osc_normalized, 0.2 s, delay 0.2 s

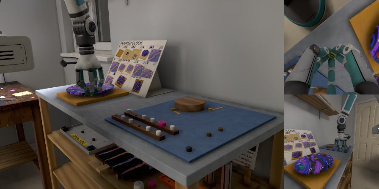R 433 179 82, 0 -1 -100, 100 2 0, 19, tips 0 -15 146, 16 -5 146, 11 15 146, -11 14 146, -15 -5 146. Base. Camera 19 -708 295, 59 77 -24, 79 -61 -4

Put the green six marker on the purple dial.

[0.003, 0.357, 0.021, 0.001, 0.002, 0.007, 0.95, 0.000, 0.000, 0.000, 0.000, 0.000, 0.000, 0.000, 0.000, 0.000, 0.000, 0.000, 0.000, 0.000, 0.000, 0.000, 0.000, 0.000, 0.000]
